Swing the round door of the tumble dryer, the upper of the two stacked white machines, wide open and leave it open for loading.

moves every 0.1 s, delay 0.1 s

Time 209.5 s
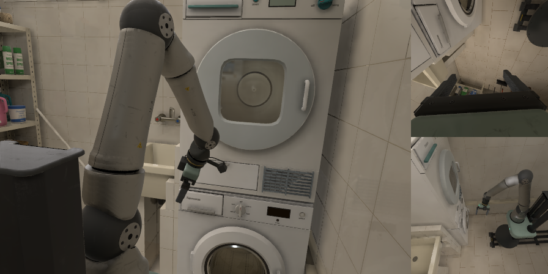C513 R486593452468588535488533406110e474476376

hold
B495500500
B482500500
B468500500
B462500500
B468500500
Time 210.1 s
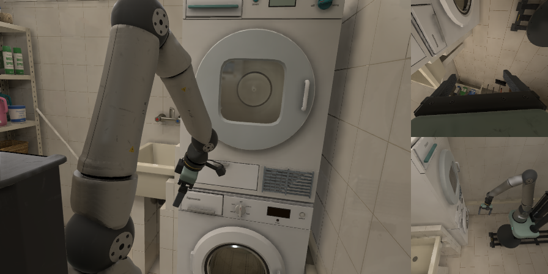C513 R484593442468588535488533406110e472476369

B483500500
hold
hold
hold
hold
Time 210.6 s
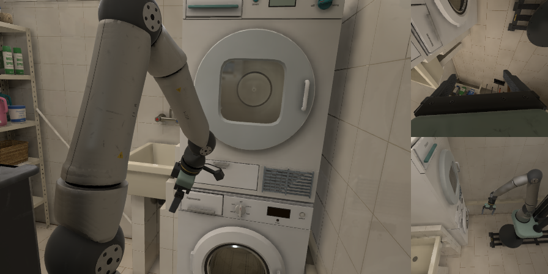C513 R483593436468588535488533407110e470476360

hold
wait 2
R501499501
R505497506502498498500
R512493513504494496500
R520489521506491494500
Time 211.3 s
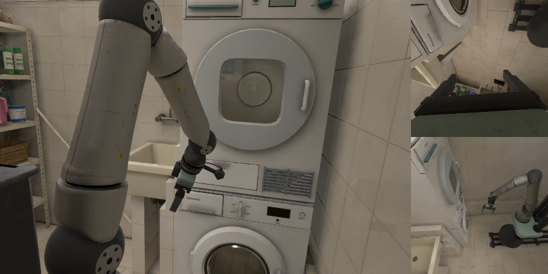C513 R484592437469588536489535407110e470477361

R528484528509489491500e511503505
R535478534511487488500e515504505
R542473537512485486500e517505506
R548468540513483483500e519506507
R555462540514482481500e521507505
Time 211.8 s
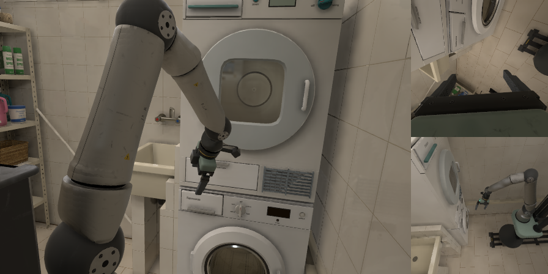C513 R500582454476586545519550415110e477479364

R561456538515482479500e524508504
R566451534515483477500e526509501
R569446528515484475500e526509499
R571443521514485474500e526510496
R572442512513488474500e527510494
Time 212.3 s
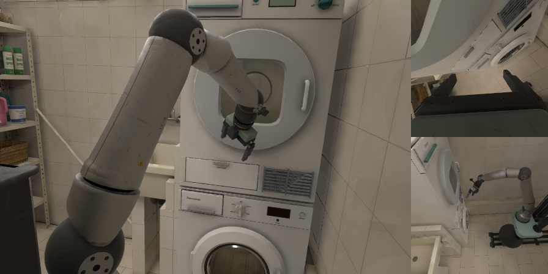C513 R535557474492578562565551444110e490483366

R571442503511490474500e526510492
R567443495510492475500e524509490
R562447489508495477500e521508489
R556452484507497479500e518508490
R547459482505498482500e514507490
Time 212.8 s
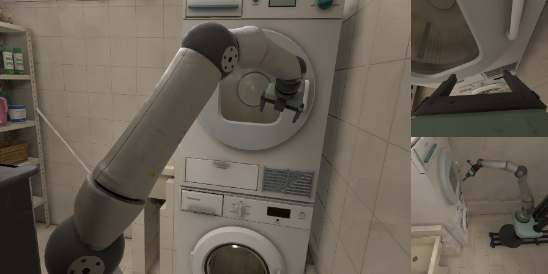C513 R572525475513563576592521467110e505489362

R537467483504499486500e511505491
R526476486503500490500e508503493
R515487491502500494500
R506495497501500497500
R502499500
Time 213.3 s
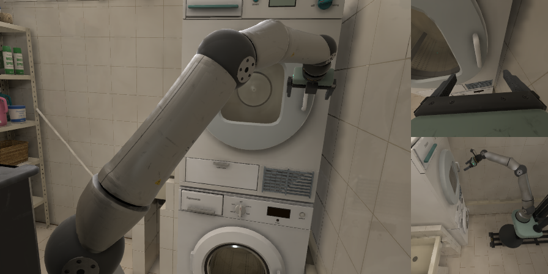C513 R591509466525553581595501470110e510492358

hold
hold
R502503510500501500460
R504505521500500500460
R506507528500500500460
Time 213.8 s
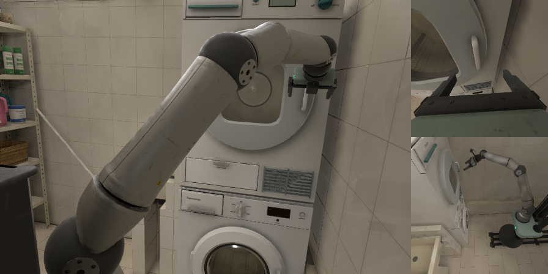C513 R592509469526553581595500469110e511493359

R508507529
R507506526
R506505521500500500460
R505503514500500500460
R503502509500500500463
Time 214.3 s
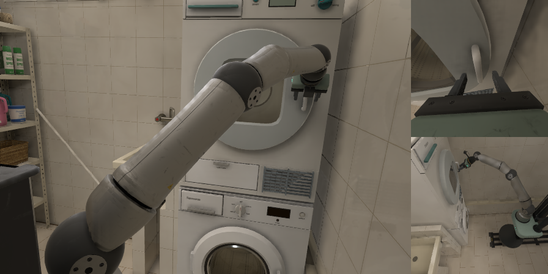C513 R595513483526553581595500470045e517503373

R501501504
R500500501
hold
R500501500500500500478
R500500500
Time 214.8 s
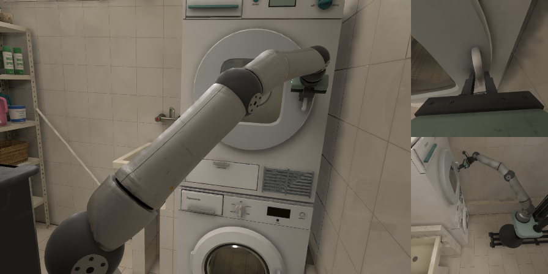C513 R596513485526553581595500469013e518506376

hold
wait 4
Re504502496
hold
Re507504495
R500500500
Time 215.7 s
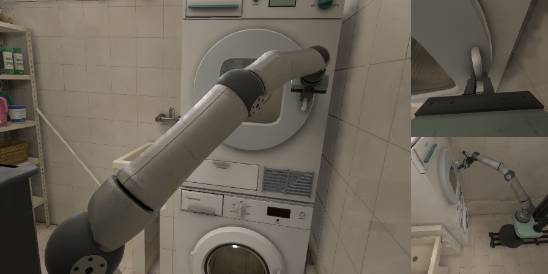C513 R596513485526553581595500469014e519506375

R499500498500500500500e504500492
R498500495500501500500
R496500488500503500500
R494500481500504500500
R488499469499506500500
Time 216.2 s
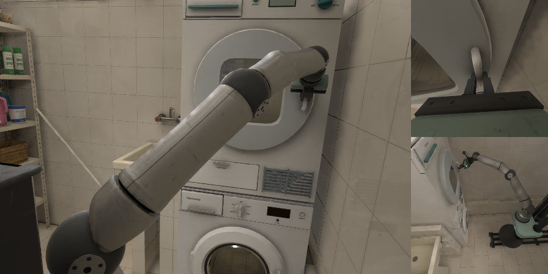C513 R596513484528553580594500467014e520505371

R483500457498508501500
R480499455498509501500
R478499455498511501500
R473500451497512501500
R471500453497512501500
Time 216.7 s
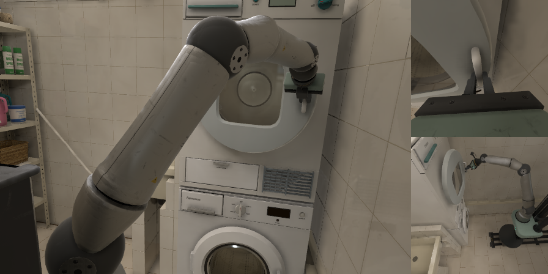C513 R587513463541553574587500452014e503486352

R469500456498511501500
R467500457498511501500
R464500459498511502500
R462500461498511502500
R460500463498510502500
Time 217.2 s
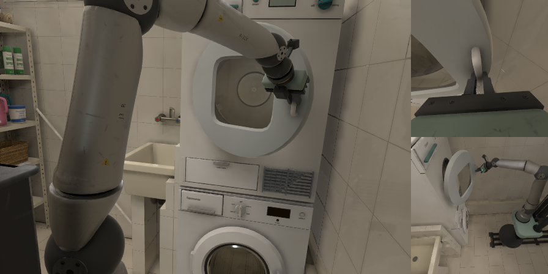C513 R569513439556555562574500433014e468474344

R459500465498510502500
R457500468498510501500
R456499470498510501500e433515505
R454499473499510501500e434521507
R453499475499510501500
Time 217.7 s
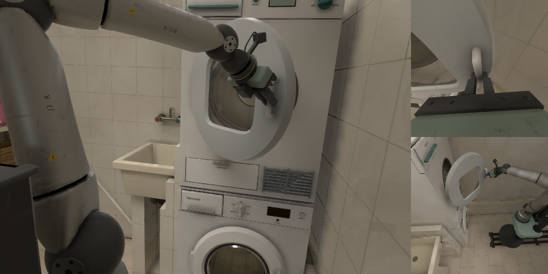C513 R546513421566558548558500419014e430477345

R451499477499509502500
R450499480499509502500
R449499483499509501500
R448499485499508501500e451541504
R447499488499507501500
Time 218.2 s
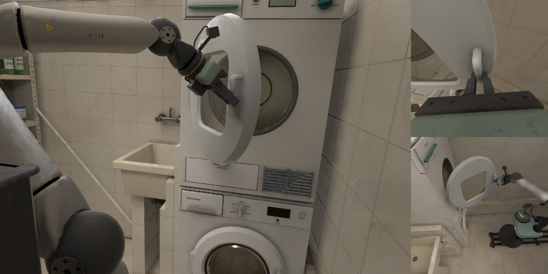C513 R519513409574559533541500409014e397495347

R447499491499507501500
R446499494500506501500
R446499497500505500500e471541497
R445499500500505500500e475540498
R445499502500505500500e480537497
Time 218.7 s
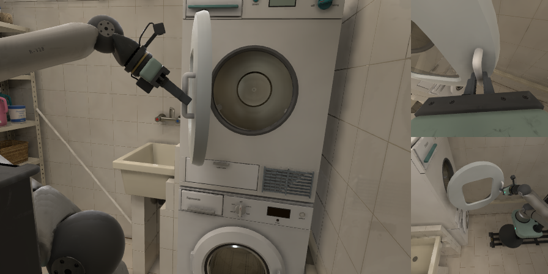C513 R489513406577560522527500404014e376518348

R446499506500504500500
R446499508499504500500e491518489
R446499511499504500500e495508482
R446499514500504500500e496507490
R447499517500503500500e498504496
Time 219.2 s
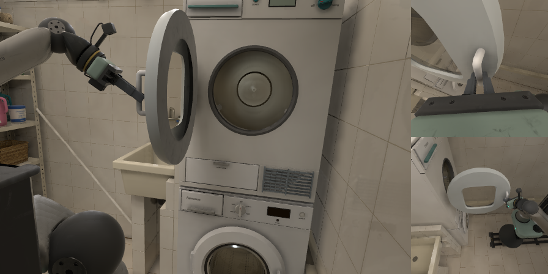C513 R461513410580559513516500401014e369533345

R448499520499503500500e501496495
R449499523499502500500e504489497
R450499526499501500500e506486500
R456499525499499500500e505490506
R463499523499498500500e507486506
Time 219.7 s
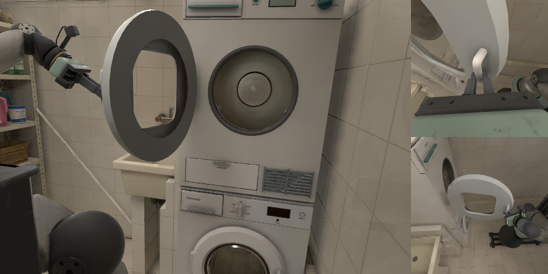C513 R434513422581558506507501400014e369532347

R471499519499498500500e507486504
R480499513
R488499507
hold
hold
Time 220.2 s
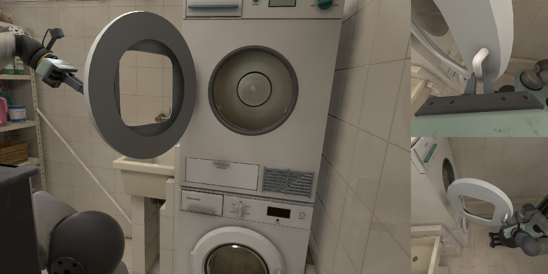C513 R421513431582557505506501400014e371528351

R498499499499499500510
R498499499499499500509
R498499499
R498499500500499501500
hold
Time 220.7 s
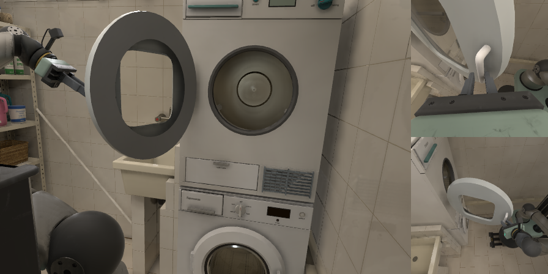C513 R421513431582557505507500400023e371528351

R494498499
R487496499500499500510
R477493498500497500500
R469491495500494500540
R464489492500490500540
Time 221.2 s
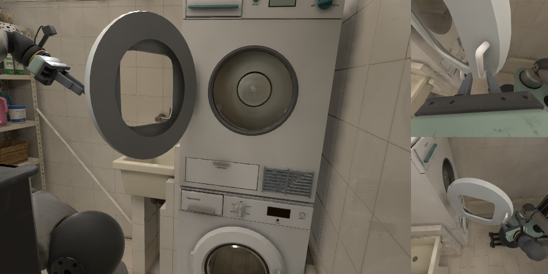C513 R415512430581558507509500400033e372528350

R464489491500487500526e498500483
R476493494500490500500e495509492
R491498498e494514504
R499500501500500500522e495515510
R493499498500496500500e495513504
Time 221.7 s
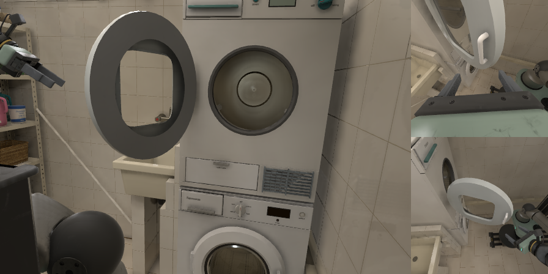C513 R401507427579557521525500403089e370530346

R484496494500490500500e496508491
R484495493500490500500e497503489
R491497496500494500500e498503494
R496499499500497500500
hold
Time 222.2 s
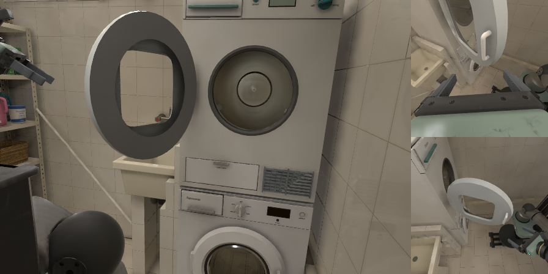C513 R395506425576557530537500407110e368534344

R500500500
hold
hold
hold
hold
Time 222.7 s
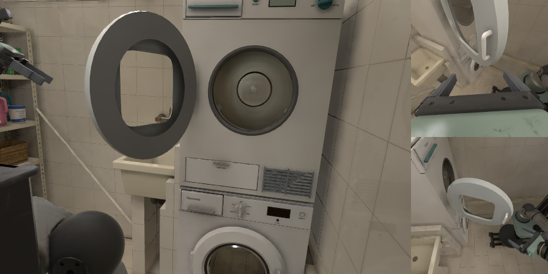C513 R395506425576557531538500407110e368534343

hold
hold
hold
hold
hold
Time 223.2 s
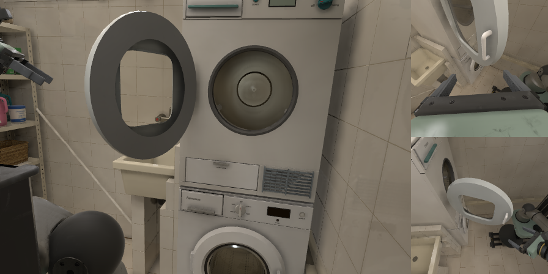C513 R395506425576557531538500407110e368534343

done
